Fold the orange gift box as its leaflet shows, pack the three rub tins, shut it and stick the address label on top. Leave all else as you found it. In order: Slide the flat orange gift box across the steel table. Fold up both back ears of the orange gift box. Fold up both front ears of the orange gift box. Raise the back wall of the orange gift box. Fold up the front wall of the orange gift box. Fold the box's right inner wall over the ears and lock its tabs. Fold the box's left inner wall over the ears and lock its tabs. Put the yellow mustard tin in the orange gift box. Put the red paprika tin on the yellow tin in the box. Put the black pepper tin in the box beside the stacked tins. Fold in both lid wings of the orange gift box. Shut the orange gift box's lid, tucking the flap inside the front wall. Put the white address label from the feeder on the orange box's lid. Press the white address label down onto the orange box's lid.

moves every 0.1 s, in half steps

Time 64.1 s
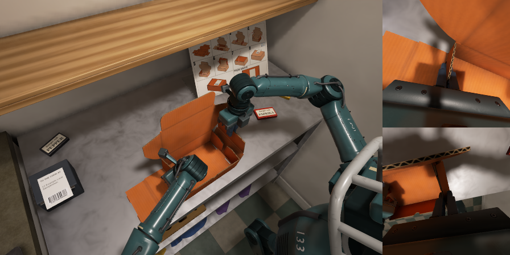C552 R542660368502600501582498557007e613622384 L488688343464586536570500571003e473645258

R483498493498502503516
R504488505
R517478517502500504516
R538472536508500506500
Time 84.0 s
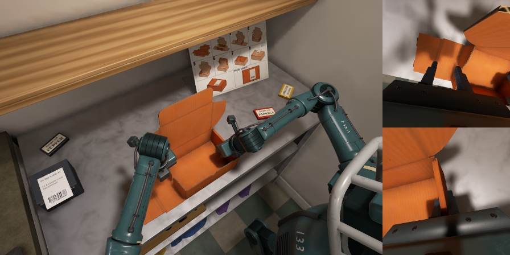C552 R536687371470586543583501556009e616632387 L481669330495599513578496562043e472637253

L434550437491510482513
L443564449493510483500e491528450
L454570458493508485500
L469566474494506491500
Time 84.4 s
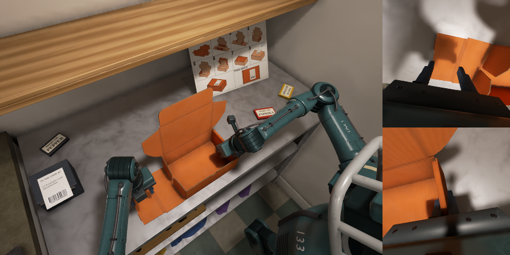C552 R536687371470586543583501556009e616632387 L468681318508599507582490557056e470644242

L484558489
L494540498
L498524499
L499510502
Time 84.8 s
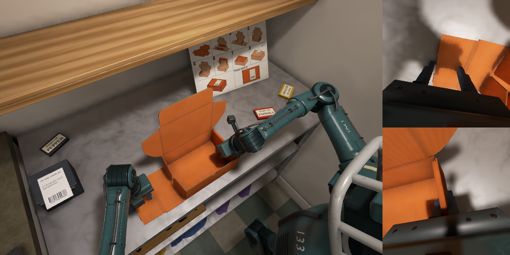C552 R536687371470586543583501556009e616632387 L466689317509599506582489556056e469647240

hold
hold
L503508502
L507506505
L512506508
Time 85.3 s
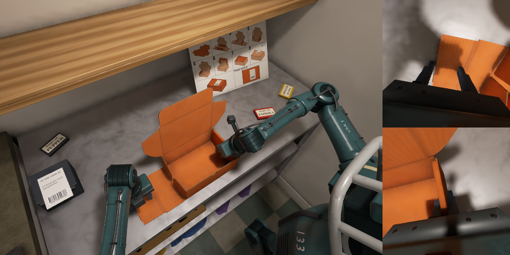C552 R536687371470586543583501556009e616632387 L466689317508600506582490556057e469647240

L516504511
L516502511
L513496509
L513482509
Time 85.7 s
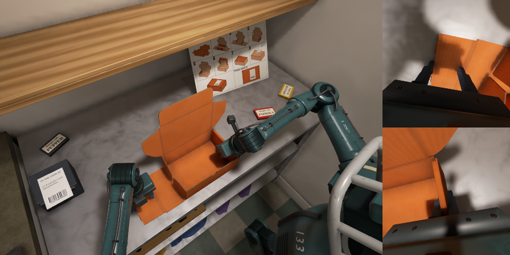C552 R536687371470586543583501556009e616632387 L468689317507600505582491557058e469647241

L515466513
L524454519
R499518502 L532448524
L535452527
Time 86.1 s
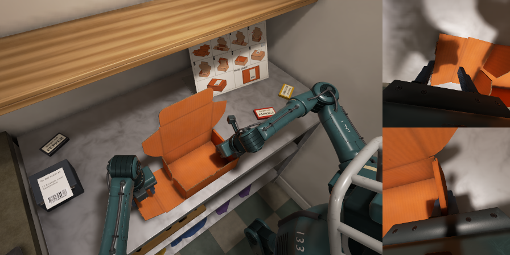C552 R536687371470586543583501556009e616632387 L470680319507600505582491557058e470644244

L533464526
L512484511
L484500491e499496484
L464518475
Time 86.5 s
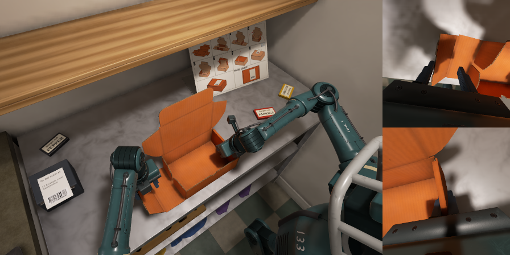C552 R536687371471586543583501556009e616632387 L472675320508600505582490556056e470642246

L457532470
L468552480
L484562491
L500552500
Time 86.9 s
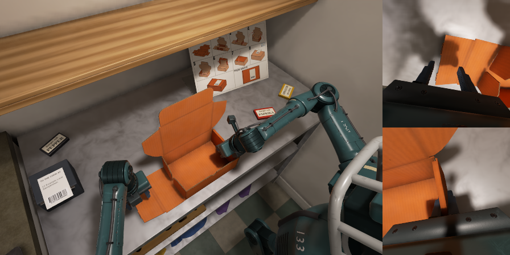C552 R536687371470586543583501556009e616632387 L465685316509599506582489556056e469646240

L507532505
L512514511
L515502513
L514492512
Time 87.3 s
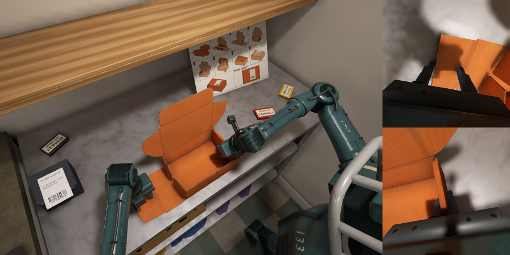C552 R536687371470586543583501556009e616632387 L467689317509599506582489556056e469648241

L510482510
L515470513
L522458518
L533454526501500498500e503476527
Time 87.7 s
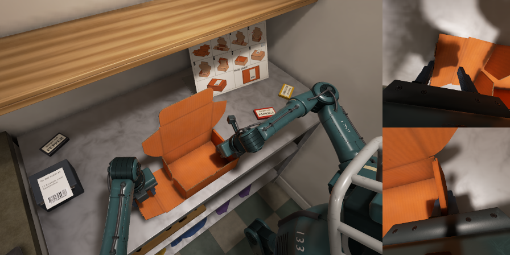C552 R536687371470586543583501556009e616632387 L470682319508600505582490556057e470645244

L543458532501500498496e506472531
L547474535499500502500e507480536
L542494531497500505485
L525510520495500507500
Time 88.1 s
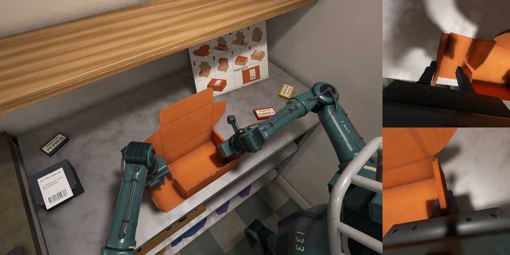C552 R536687371470586543583501556009e616632387 L478676325507600505582492557049e471641251

L508520506495500507481
L495518497497502505500
L489512495496500502479
L486508493497500501500
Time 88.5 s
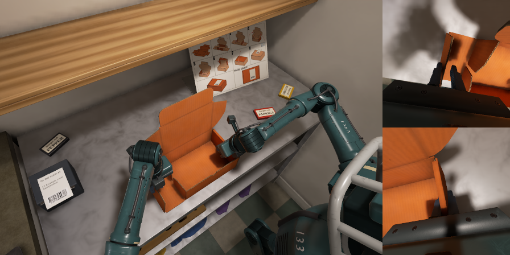C552 R536687371470586543583501556009e616632387 L479679325502600501582498557017e471641252

L486508493499500502483
L487506494499500502500
L491506496
L497506501500500500500
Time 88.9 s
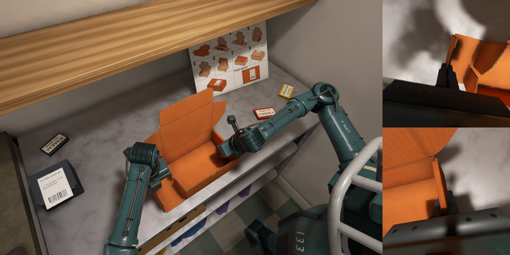C552 R536687371470586543583501556009e616632387 L476679324501600500582500557002e471641251

L497504501
L499496502
L501484503
L505466506
